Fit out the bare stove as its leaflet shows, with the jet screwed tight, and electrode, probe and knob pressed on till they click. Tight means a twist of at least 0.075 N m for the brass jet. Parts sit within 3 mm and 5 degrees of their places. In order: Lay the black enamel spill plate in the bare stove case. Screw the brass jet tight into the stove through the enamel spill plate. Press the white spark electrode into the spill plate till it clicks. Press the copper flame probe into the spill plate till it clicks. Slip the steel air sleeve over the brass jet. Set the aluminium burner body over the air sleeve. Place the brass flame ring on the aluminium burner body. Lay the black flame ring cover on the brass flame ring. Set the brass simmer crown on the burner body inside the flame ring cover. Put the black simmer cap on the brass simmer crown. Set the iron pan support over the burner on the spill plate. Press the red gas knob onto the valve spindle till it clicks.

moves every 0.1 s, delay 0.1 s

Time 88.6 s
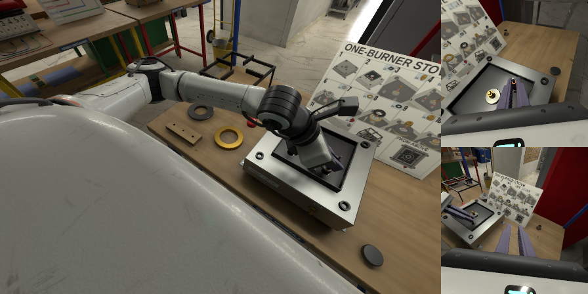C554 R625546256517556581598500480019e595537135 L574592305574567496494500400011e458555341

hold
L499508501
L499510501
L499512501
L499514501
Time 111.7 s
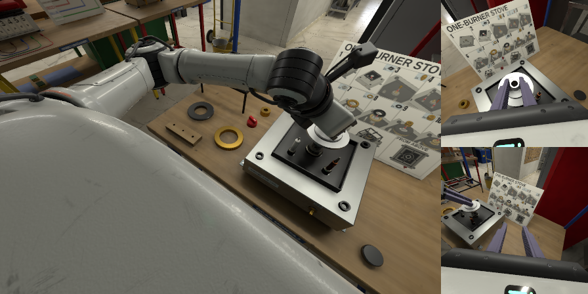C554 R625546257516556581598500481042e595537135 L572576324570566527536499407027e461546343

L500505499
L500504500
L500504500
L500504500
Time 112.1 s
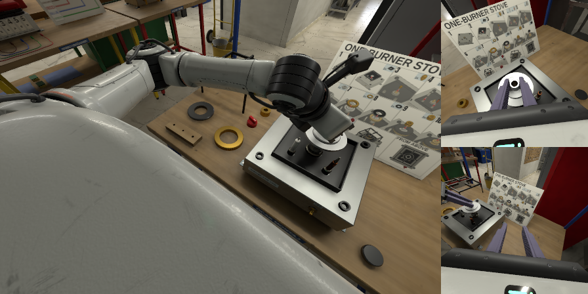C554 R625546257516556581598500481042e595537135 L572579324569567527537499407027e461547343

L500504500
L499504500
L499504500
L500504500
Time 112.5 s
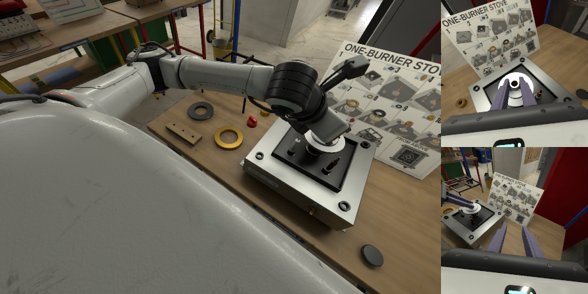C554 R625546257516556581598500481042e595537135 L572581324569567527537499407027e461549343

L500504500
L500503499
hold
hold
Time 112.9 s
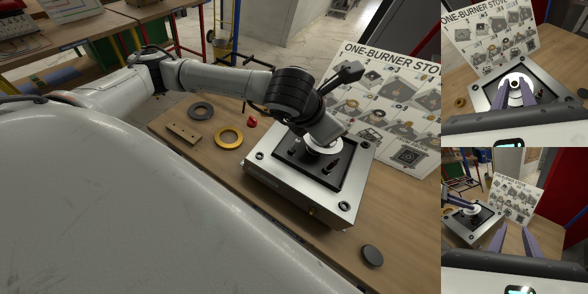C554 R625546257516556581598500481042e595537135 L572583324569567527537499407027e460550342

L500501500500500500518
hold
hold
hold
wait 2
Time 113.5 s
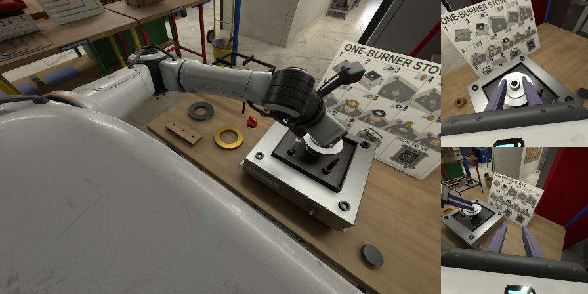C554 R625546257516556581598500481042e595537135 L572583324569567527537500407045e461550342

hold
hold
L496490499e499491502
L491479498500500500540
L483475501500501500540
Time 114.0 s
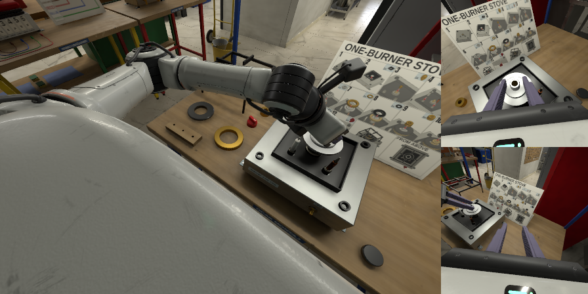C554 R625546257516556581598500481042e595537135 L571580324569567527537500407045e460549343

L476477505500503500540
L466484513500505500540
L458492518500506500540
L455499521500506500528
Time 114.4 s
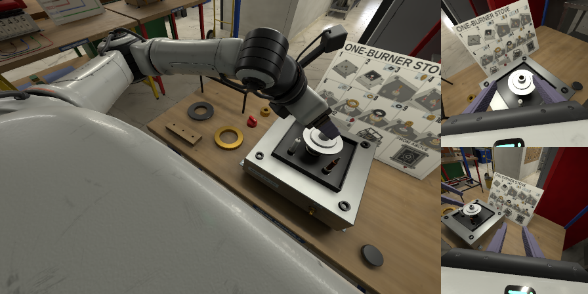C554 R625546257516556581598500481042e595537135 L559572328571566523532500405111e448543345

L456504520500507500500
L457513519500506501500e437490482
L459520519500506500500
L461526518500506500500
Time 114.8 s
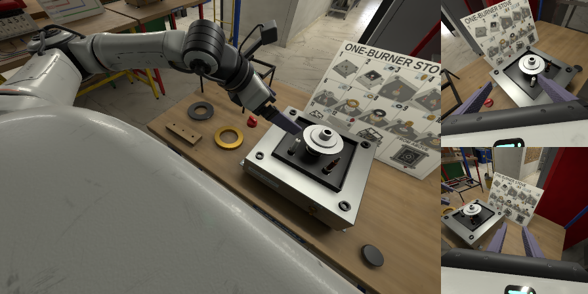C554 R625546257516556581598500481042e595537135 L540575337573567517523500403128e420540339

L463530517500505500500
L465533516500505501500
L467535515500505501500
L468537515500504500500
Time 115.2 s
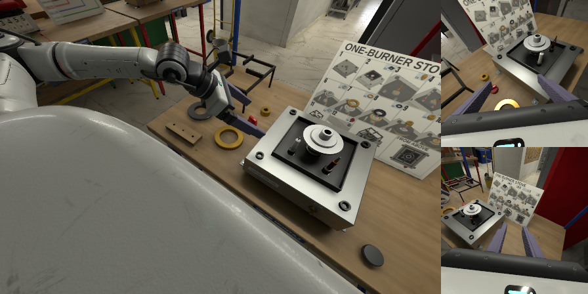C554 R625546257516556581598500481042e595537135 L524588344574567511515500401128e401537329

L469538515500504500500
L471537513500504500500
L474535512500504500500
L480527510500503501500
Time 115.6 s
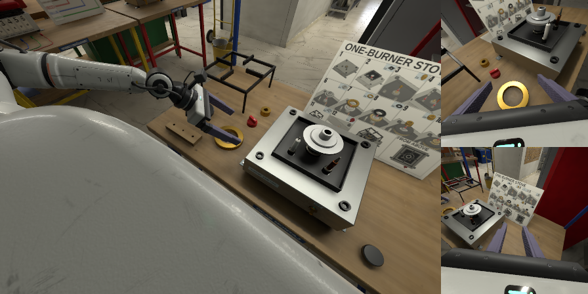C554 R625546257516556581598500481042e595537135 L511604350575566506509499400128e394535323

L486519506501502501500
L493510503
L497503501
hold
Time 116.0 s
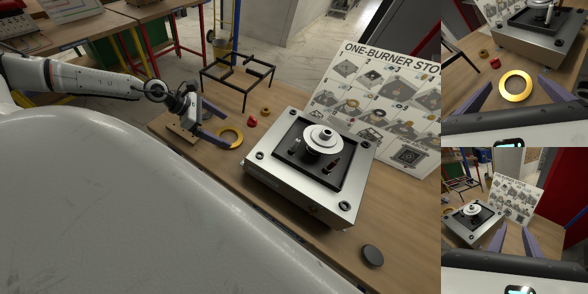C554 R625546257516556581598500481042e595537135 L506611352575567505506500400128e393535322

hold
hold
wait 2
L505510499
L510519499
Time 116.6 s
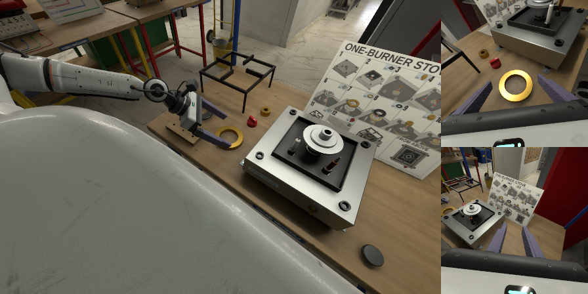C554 R625546257516556581598500481042e595537135 L506611353574567505506500400128e393535322

L511521499
L509518499
L505511499
hold
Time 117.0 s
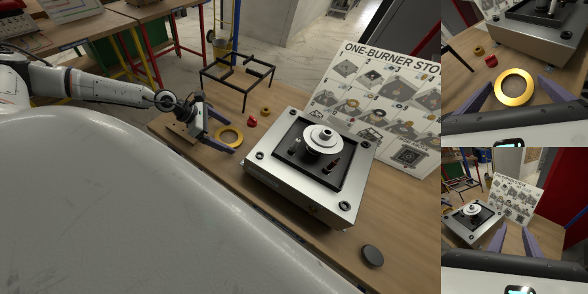C554 R625546257516556581598500481042e595537135 L510620352574567504506500400128e397540325

hold
L500500500500500500460
L500500500500500500460
L500500500500500500460
L500500500500500500460
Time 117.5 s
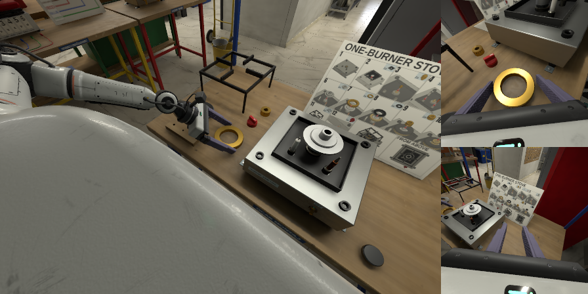C554 R625546257516556581598500481042e595537135 L510620352574567505506500400111e398540326

L500500499499500500490
L500500500499500500490
L500500500499500500490
hold
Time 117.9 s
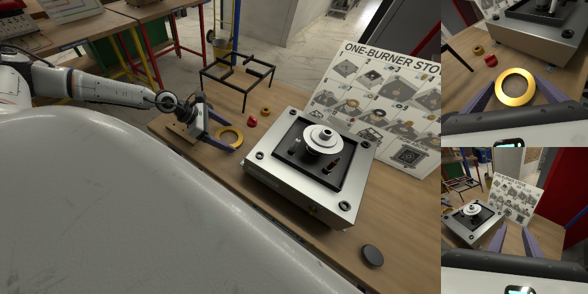C554 R625546257516556581598500481042e595537135 L510620352574567504506500400111e398540326

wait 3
L500490500
L502478499
L509466497501501499500
L515460493501503499500
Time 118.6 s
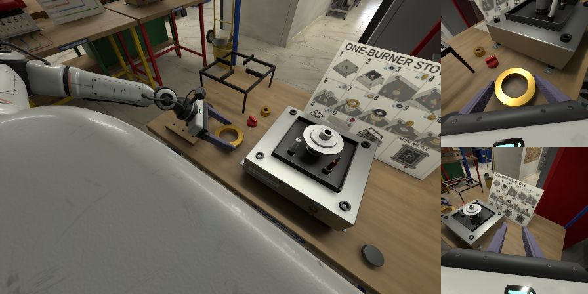C554 R625546257516556581598500481042e595537135 L510616352574567504506499400111e397539325

L522457490500503499500
L526457489500504499500
L527457488500504499500
L527457488500504499500e516497513
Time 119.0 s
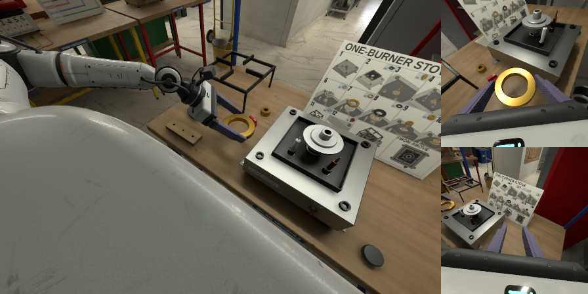C554 R625546257516556581598500481042e595537135 L519599348574567501502500400111e398538326

L527458487500504499500
L529459487500504499500
L531462485500504499500
L534464485500505499500
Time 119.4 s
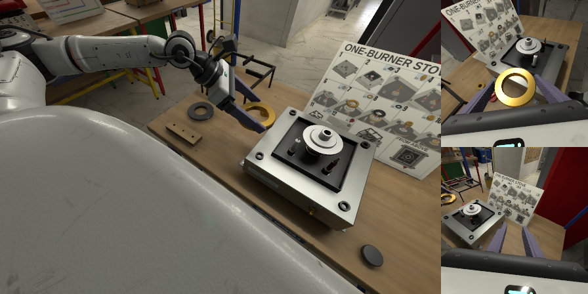C554 R625547257516556581598500481042e595537135 L531582342574567496496499400111e406538333

L538471483500506499500
L541479481500506499500
L544490480500506499500
L544501480500506499500
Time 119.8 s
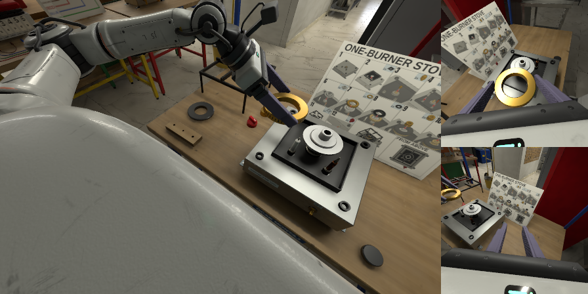C554 R625547257516556581598500481042e595537135 L547569335574567490487499401111e423538341

L543509480500506499500e543504509
L541514481500506499500
L534515484501505499500
L525516488500503499500
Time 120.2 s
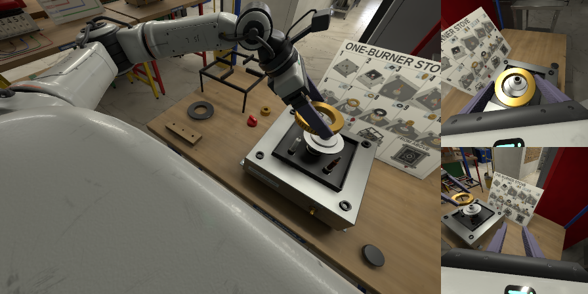C554 R625546257516556581598500481042e596537135 L566572326573567483478499402111e443539345

L513516494
L504516498500501500500
L500510500
hold
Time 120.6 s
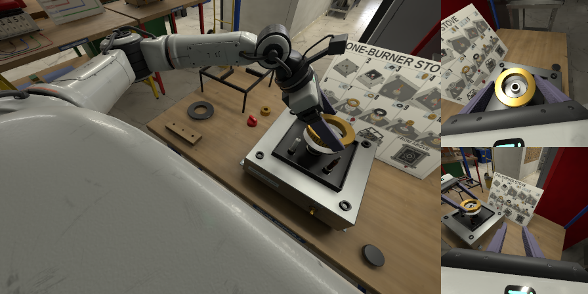C554 R625546257516556581598500481042e596537135 L573579322572566481475499403111e450543344

hold
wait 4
L499500500
L499502500
L498503500
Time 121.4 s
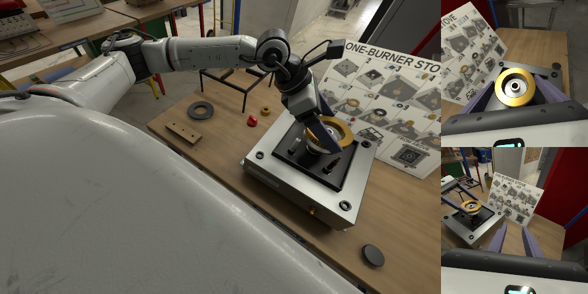C554 R625546257516556581598500481042e596537135 L573580322572567481475499403111e450543344

L498503500
L498503500
L499504500
L500504500
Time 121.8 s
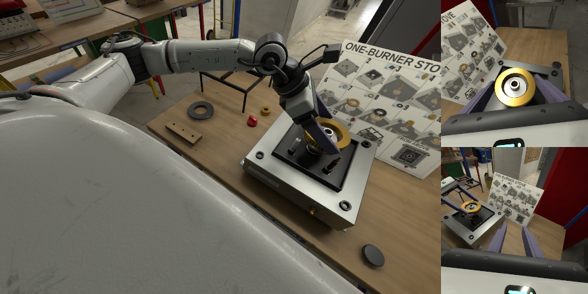C554 R625546257516556581598500481042e596537135 L572582322572567481475499403111e449544344

L500504500
L500503500
hold
hold
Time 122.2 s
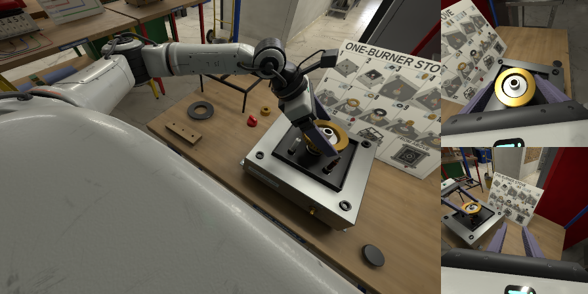C554 R625546257516556581598500481042e596537135 L572584323572566481475500403111e449545344

L500501499500500500517
hold
hold
hold
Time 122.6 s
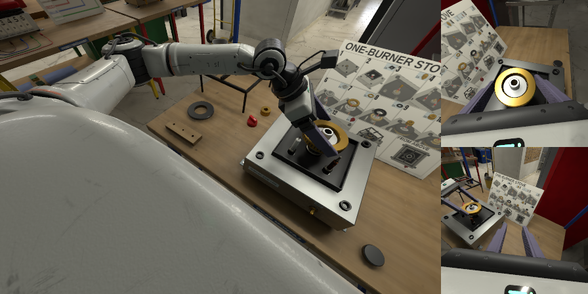C554 R625546257516556581598500481042e596537135 L572584323572567481475500403111e449545344

hold
L499500500
hold
hold
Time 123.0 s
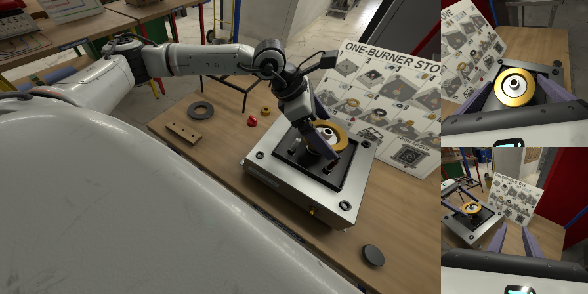C554 R625546257516556581598500481042e596537135 L572584322572566481475500403128e449545344

hold
L500488501
L497476502500499500500
L487474509500495500500
L474480518500491500500
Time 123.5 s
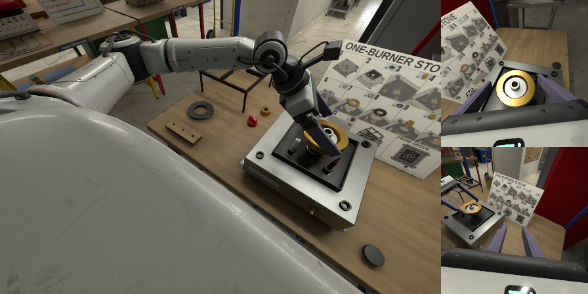C554 R625546257516556581598500481042e596537135 L572579323572566481475500403128e449543344

L463487527500487500500
L456493531500484500500
L454497532500484499500e449491488
L454499532500484499500
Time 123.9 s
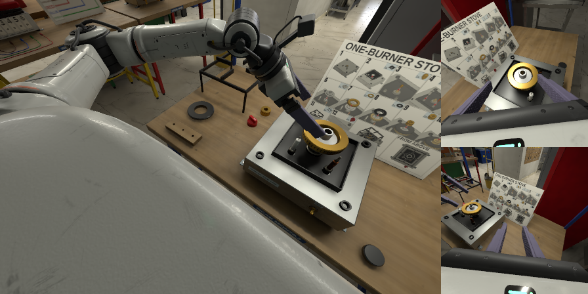C554 R625546257516556581598500481042e596537135 L557573333575566495494500400128e432539343

L453501533500484500500
R500501500500501500500 L453506533500484501500
L454510532500484500500
L454514531500484500500
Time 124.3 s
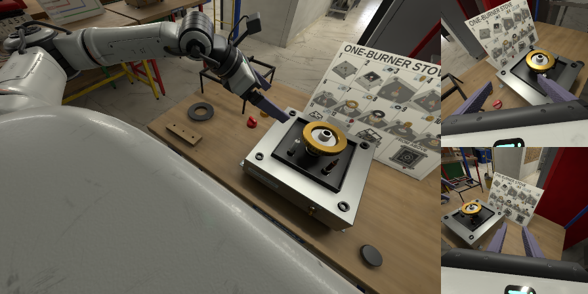C554 R625547257516556581598500480042e595537135 L537575348574566514518500402128e412538336

L455518530500484500500
L456521530500485500500
L456524529500485500500
L457526529500485500500
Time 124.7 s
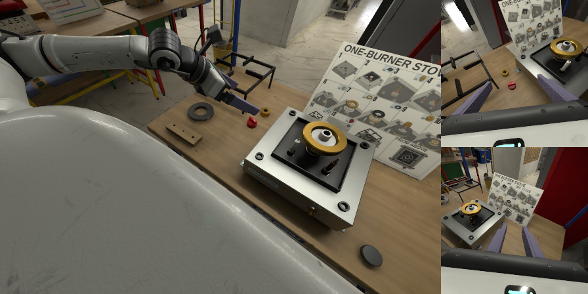C554 R625547257516556581598500480042e595537135 L517582361570565531541500409128e397534325

L459529528500486500500
L459531527500486500500e488496487
L459532526500486500500e491498490
L460531526500486500500e494499493
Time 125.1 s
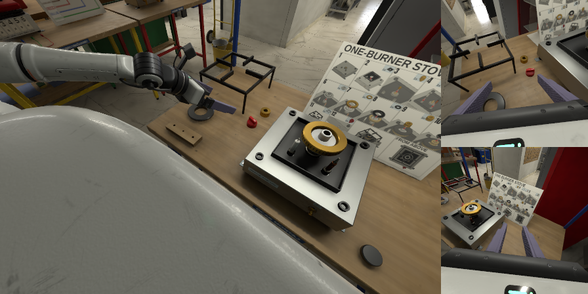C554 R625547257516556581598500480042e595537135 L499594374562565545559499420128e389531318

L462530525501487500500e496499496
L464530523501488500500e498501499
L471523518500490500500e500501500
L480516512500493500500e500501501
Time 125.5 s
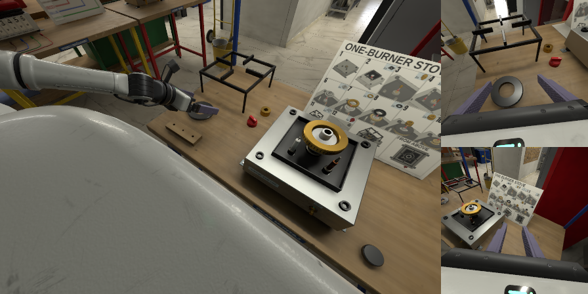C554 R625546257516556581598500480042e595537135 L482607385552564556574499432128e388530316

L490508506500496500500e500501501
L497503502e500501501
Le500501501
hold
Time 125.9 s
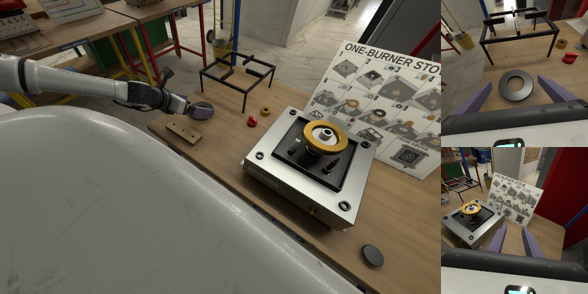C554 R625546257516556581598500480042e595537135 L477611388549564560578499438128e388530316

hold
hold
hold
L503505502
L506511503
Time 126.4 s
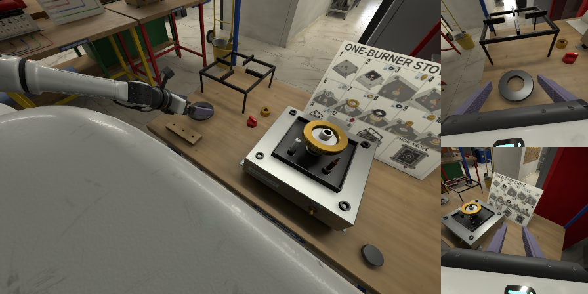C554 R625546257516556581598500480042e595537135 L477612388548564560578499438128e388531316

L506514504
L505511504
L502506503
hold
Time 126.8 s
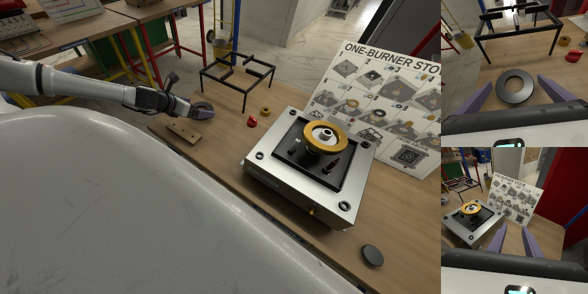C554 R625546257516556581598500480042e595537135 L479617390548564560578499438128e390533319

hold
hold
L500501500498502502500
L501502501497504503500
L502503502496505504500
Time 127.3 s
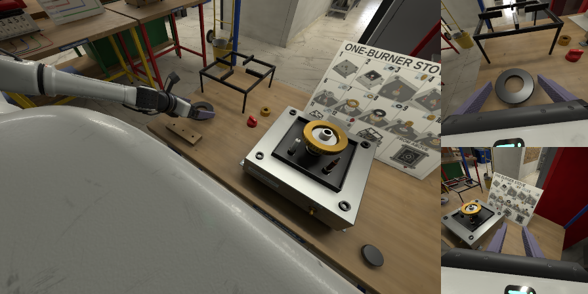C554 R625546257516556581598500480042e595537135 L479617390548565558577499437128e391534319

L502504502496506504500
L502505504497505504500
L503506505498504503500
L502504503
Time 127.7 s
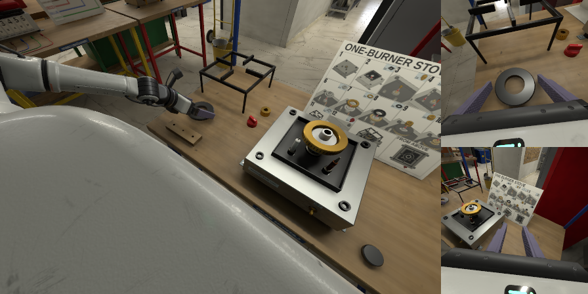C554 R625546257516556581598500480042e595537135 L480619391548571551572500431128e392534321

hold
hold
L500500500499500500460
L500500500499500500460
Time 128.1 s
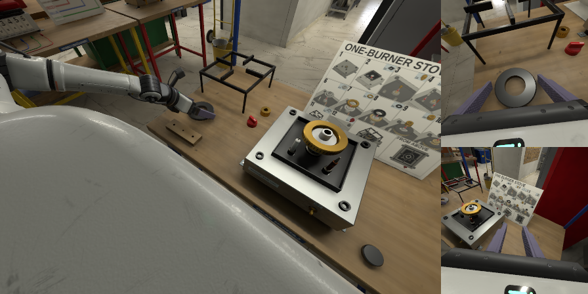C554 R625546257516556581598500480042e595537135 L481620392549572550571501430128e393535322

L500500500500500500460
L500500500501500500460
L500500500500500500490
L500500500500500500490
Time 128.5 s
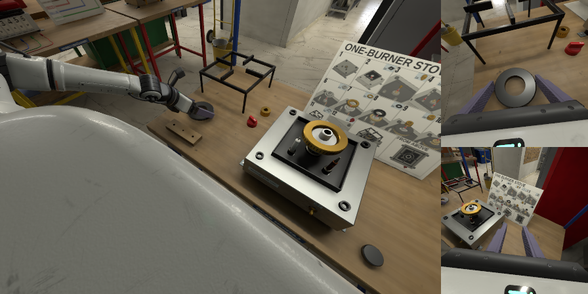C554 R625546257516556581598500480042e595537135 L481620392549572549571500430115e393535322

L500500500500500500490
hold
hold
hold
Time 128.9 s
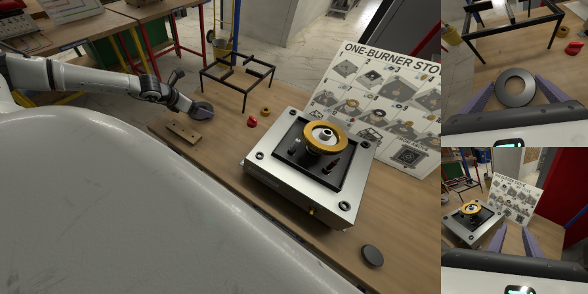C554 R625546257516556581598500480042e595537135 L481620392549572549571500430115e393535322

hold
L501489500
L503476498
L513466492501502500500
L522465484500503500500
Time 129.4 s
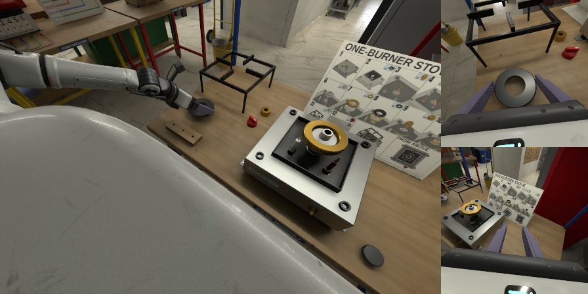C554 R625546257516556581598500480042e595537135 L482613391548573549571500430115e392534321

L530465478500504500500
L534465476500505499500
L537466475500505499500
L537466474500505499500
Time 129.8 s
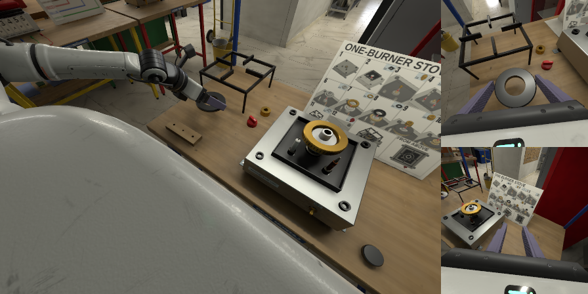C554 R625546257516556581598500480042e595537135 L495599381551573546566500425115e392533321

L536466474500505500500
L536467474500505500500e518502517
L537469474500505499500e522500519
L538472473500505499500e526499520
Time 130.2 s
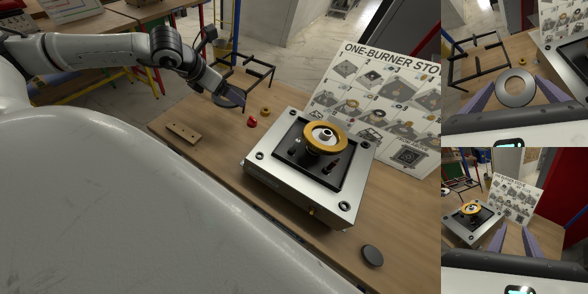C554 R625546257516556581598500480042e595537135 L510585370554573542561500421115e399535327

L540475471500505500500
L541477470500506500500
L542481470500506499500
L543485469500506499500
